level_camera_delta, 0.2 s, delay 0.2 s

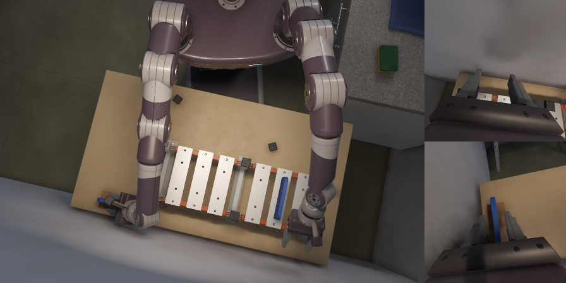R -338 1422 -29, -62 77 15, 23 0 97, 42. L 248 1252 -145, -16 72 -67, -97 0 22, 59. Base. Camera 1522, 0 99 13, 100 0 0

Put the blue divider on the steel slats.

R500506500500500500500 L500500500500500500500 B500500500
